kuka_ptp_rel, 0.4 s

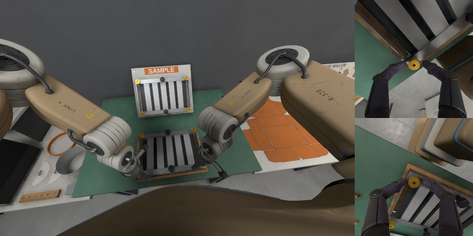R joints 88 8 -117 128 -69 -18 95, 215 -140 56, 0 0 -100, -38 93 0, 35, tips 0 -26 146, 0 26 146. L joints 98 2 -129 128 -54 -16 -101, 218 137 56, 0 0 -100, -64 -77 0, 35, tips 0 27 146, 0 -26 147. Torso joints 606. Base. Camera 89 -10 606, 58 -8 -81, -14 -99 0

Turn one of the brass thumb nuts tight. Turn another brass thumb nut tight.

R: PTP_REL {A1 1.52, A2 -0.96, A3 -2.07, A4 0.03, A5 2.53, A6 0.12, A7 -47.72}
R: GRIP(35.8)
L: PTP_REL {A1 -2.08, A2 1.24, A3 2.34, A4 -0.04, A5 -3.39, A6 -0.72, A7 49.42}
